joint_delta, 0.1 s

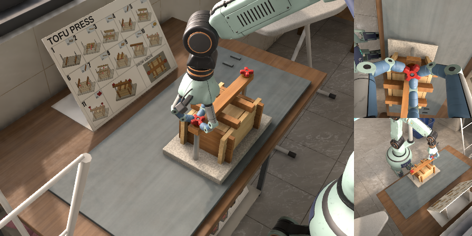R joints -22 2 114 -5 55 47, 353 144 165, 0 0 -100, 93 -38 0, 20, tips 0 -25 132, 11 11 131, -12 8 131. Torso joints 181. Base. Camera -28 767 848, 43 -60 -68, -81 -59 1

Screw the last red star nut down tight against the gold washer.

R500498503500499530485t500518488i492484490m513486486 B500500500
